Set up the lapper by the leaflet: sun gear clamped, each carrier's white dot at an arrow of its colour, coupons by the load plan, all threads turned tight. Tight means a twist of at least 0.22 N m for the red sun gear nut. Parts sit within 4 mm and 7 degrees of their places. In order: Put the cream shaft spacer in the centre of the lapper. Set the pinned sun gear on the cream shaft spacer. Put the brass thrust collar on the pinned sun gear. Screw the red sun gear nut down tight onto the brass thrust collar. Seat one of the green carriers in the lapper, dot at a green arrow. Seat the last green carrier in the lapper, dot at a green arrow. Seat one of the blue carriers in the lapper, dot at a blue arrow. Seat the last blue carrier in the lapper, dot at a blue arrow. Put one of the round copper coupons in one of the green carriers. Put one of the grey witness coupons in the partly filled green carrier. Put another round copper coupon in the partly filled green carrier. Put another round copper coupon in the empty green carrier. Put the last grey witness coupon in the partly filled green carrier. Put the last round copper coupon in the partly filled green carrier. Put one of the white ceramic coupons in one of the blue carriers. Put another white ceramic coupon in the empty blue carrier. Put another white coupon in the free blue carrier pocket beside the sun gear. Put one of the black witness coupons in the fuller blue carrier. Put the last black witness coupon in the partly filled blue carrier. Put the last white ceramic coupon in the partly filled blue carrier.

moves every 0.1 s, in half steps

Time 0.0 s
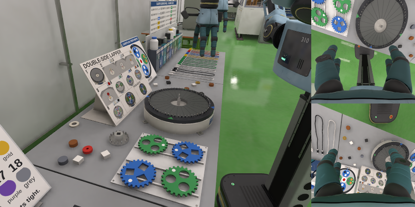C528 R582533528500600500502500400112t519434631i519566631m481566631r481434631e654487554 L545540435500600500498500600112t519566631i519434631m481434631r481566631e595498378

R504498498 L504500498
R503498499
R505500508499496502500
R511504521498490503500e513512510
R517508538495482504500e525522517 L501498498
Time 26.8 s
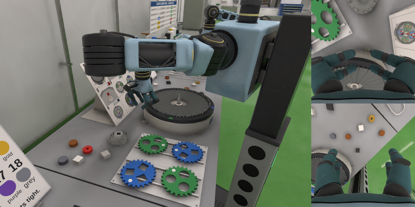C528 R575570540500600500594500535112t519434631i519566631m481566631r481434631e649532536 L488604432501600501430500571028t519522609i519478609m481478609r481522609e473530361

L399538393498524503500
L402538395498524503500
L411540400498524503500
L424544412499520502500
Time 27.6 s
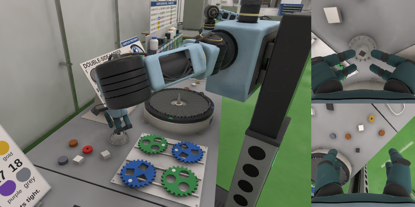C528 R575570540500600500594500535112t519434631i519566631m481566631r481434631e649532536 L467616411501600501443500582028t519522609i519478609m481478609r481522609e486537341

hold
L502502497499500502500
hold
hold
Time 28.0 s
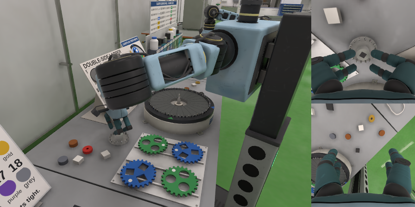C528 R575570540500600500594500535112t519434631i519566631m481566631r481434631e649532536 L467617410500600500444500583028t519522609i519478609m481478609r481522609e486537341

L503518499
L504536498
L502544497
L502540497
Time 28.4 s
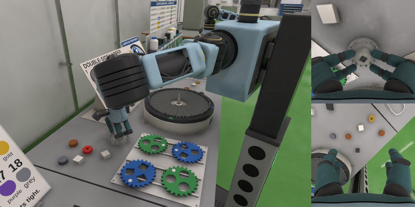C528 R575570540500600500594500535112t519434631i519566631m481566631r481434631e649532536 L467623410500600500443500582028t519522609i519478609m481478609r481522609e485537342

L502530497
L503520499
L501510498
Lm500499500
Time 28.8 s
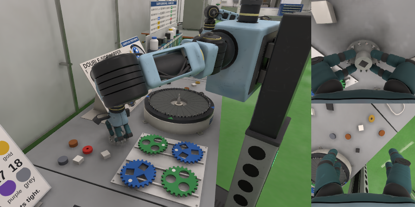C528 R575570540500600500594500535112t519434631i519566631m481566631r481434631e649532536 L467626410500600500444500583026t519521609i519479608m481479608r481522609e484537343

Li500499501
Lt500496501i500504501m500504501r500495500
hold
Lt500495501i500504501r500495500
Lt500495500i500504501m500504501r500495500
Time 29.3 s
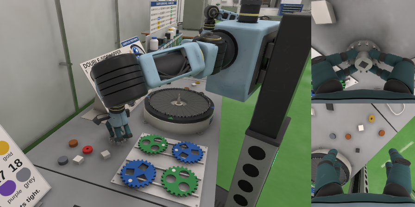C528 R575570540500600500594500535112t519434631i519566631m481566631r481434631e649532536 L467626410500600500444500583019t519518609i519482609m481482609r481518609e484537343

Lt500495500i500505500m500505500r500497500
Lt500495500i500505500m500505500r500501500
Lt500500499i500505500m500499500
Lt500499499i500501499m500502499r500497499
Lt500496497i500504497m500505496r500492496
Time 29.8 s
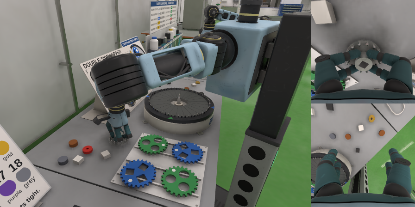C528 R575570540500600500594500535112t519434631i519566631m481566631r481434631e649532536 L467626410500600500444500583010t519514610i519488609m481485610r481517609e484537343

Lt500495497i500505496m500508495r500490495
L503496499r500492495
L504478500i500504497
L509456508500502500500t500497498i500504497
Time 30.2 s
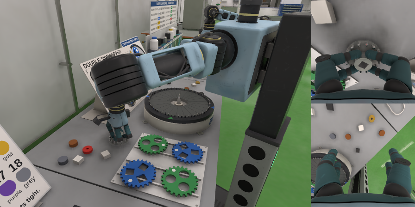C528 R575570540500600500594500535112t519434631i519566631m481566631r481434631e649532536 L467626410500600500444500583006t519511608i519489608m481486609r481515609e484537343

L528434531500506500500i500505496m500508495r500492495
L550422553500510500500t500496497i500506495m500509494r500491494
L568418573500514500500
L578418584500514500500
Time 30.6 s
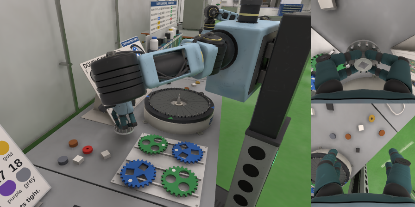C528 R575570540500600500594500535112t519434631i519566631m481566631r481434631e649532536 L473615417500600500447500585004t519510607i519490607m481486609r481514609e483536345

L584422590500516500500
L588426590500516500500
L593432591501516498500
L598438589501518498500e453464617
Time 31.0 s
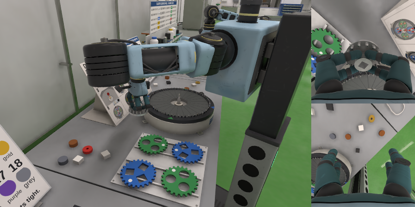C528 R575570540500600500594500535112t519434631i519566631m481566631r481434631e649532536 L487603432499600500455500589004t519510607i519490607m481486609r481514609e474532358

L605446586501518498500e460462628
L611452583500518500500e469462638
L618458580501516498500e482466646
L620462577501516498500e495470649
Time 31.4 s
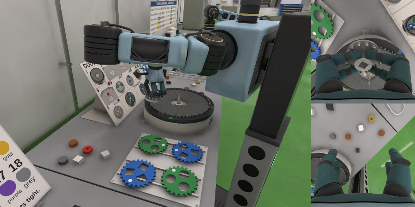C528 R575570540500600500594500535112t519434631i519566631m481566631r481434631e649532536 L504595446499600500464500593004t519510607i519490607m481486609r481514609e469526380

L623466574501518498500e509472652
L623472571501518498500e521478651
L614488566501516498500e530488640
L600506555501514498500e534498618
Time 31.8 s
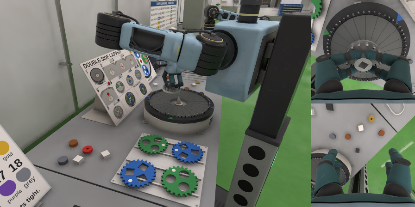C528 R575570540500600500594500535112t519434631i519566631m481566631r481434631e649532536 L523591458499600499473500596004t519510607i519490607m481486609r481514609e471522405

L569524537
L538534518
L515530507
hold
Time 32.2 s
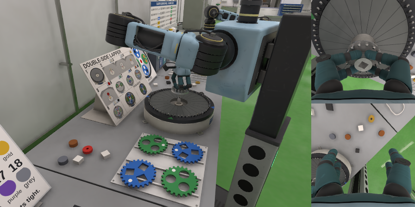C528 R575570540500600500594500535112t519434631i519566631m481566631r481434631e649533536 L532596463499600499477500597004t519510607i519490607m481486609r481514609e475524416

L501504498
L501498498501500498500
hold
hold
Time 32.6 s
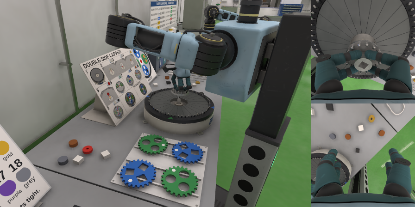C528 R575570540500600500594500535112t519434631i519566631m481566631r481434631e649533536 L532596463500600500477500597004t519510607i519490607m481486609r481514609e474525416

hold
hold
hold
L500498496
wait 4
L498498496
L499500495500498500500
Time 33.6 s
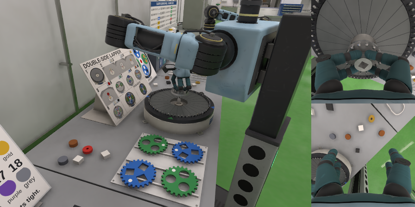C528 R575570540500600500594500535112t519434631i519566631m481566631r481434631e649533536 L531597463500600500477500597004t519510607i519490607m481486609r481514609e474525415

L499504495
L500508496
L499510497
L499512497
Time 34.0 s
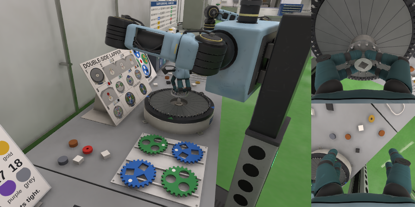C528 R575570540500600500594500535112t519434631i519566631m481566631r481434631e649533536 L531599463500600500476500597004t519510607i519490607m481486609r481514609e474526415

L499512497
L501512498
L501512498
L502512497
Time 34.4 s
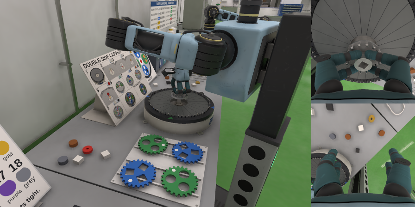C528 R575570540500600500594500535112t519434631i519566631m481566631r481434631e649533536 L531601463500600500476500597004t519510607i519490607m481486609r481514609e474527416

L500512496
L500510496
L499510497
L501512498
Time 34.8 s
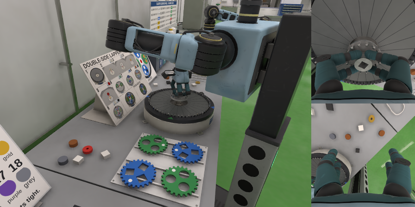C528 R575570540500600500594500535112t519434631i519566631m481566631r481434631e649533536 L531603463500600500476500597004t519510607i519490607m481486609r481514609e474528416

L501512498
L502512497
L499512497
L499512497
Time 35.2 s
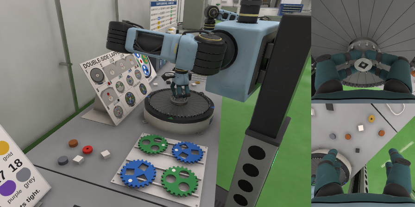C528 R575570540500600500594500535112t519434631i519566631m481566631r481434631e649533536 L531606463500600500476500597004t519510607i519490607m481486609r481514609e474530417

L500512496
L500512496
L500512496
L499512497
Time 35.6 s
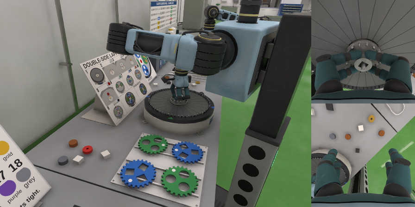C528 R575570540500600500594500535112t519434631i519566631m481566631r481434631e649533536 L531609463500600500476500597004t519510607i519490607m481486609r481514609e474531417

L499510497
L499510497
L500512496
L500512496
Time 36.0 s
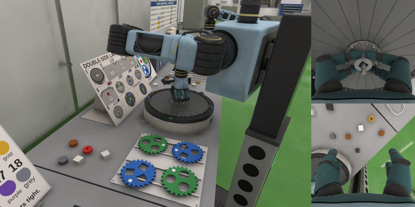C528 R575570540500600500594500535112t519434631i519566631m481566631r481434631e649533536 L531611463500600500476500597004t519510607i519490607m481486609r481514609e474532417

hold
L499496497
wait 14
Lm500509494
Rt500506500i500494500m500494500r500506500 L500498496502500501500t500499499i500503498m500507496r500493496
R500504500t500512500i500488500m500488500r500512500 L500488496t500504500i500496500m500501498r500499498
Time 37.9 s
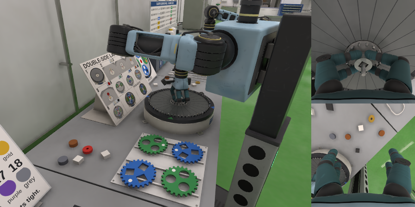C528 R575570540500600500594500535112t519434631i519566631m481566631r481434631e649533536 L531611463500600500476500597004t519510607i519490607m481486609r481514609e474532417

R500510504t500512500 L500472496t500508502i500491502m500495500r500504500
R501516510500502500500t500511500i500489500m500489500r500511500 L500454496t500509502i500490502m500494500r500505500
R503520511t500511500i500489500m500489500r500511500 L500442496t500507501i500491502m500494500r500504500
R502524515500504500500t500511495i500489498m500489498r500511498 L501450498t500503500i500496501m500497500
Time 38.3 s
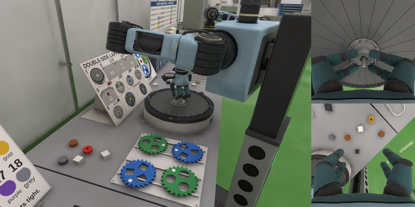C528 R575572542500600500594500534084t519451631i519551632m481551632r481449632e650533536 L531605463499600501476499597022t519519609i519481609m481481609r481519609e474529416

R501530517t500511490i500489493m500489493r500511493 L501460498r500501500
R501534522501504498500t500517482i500487486m500488486r500512486 L498458496t500499500
R502538524503504499500t500514485i500484483m500485483r500515483 L487450490i500501500r500499500
R501542526502506501500t500511488i500487485m500487485r500513485 L460448474
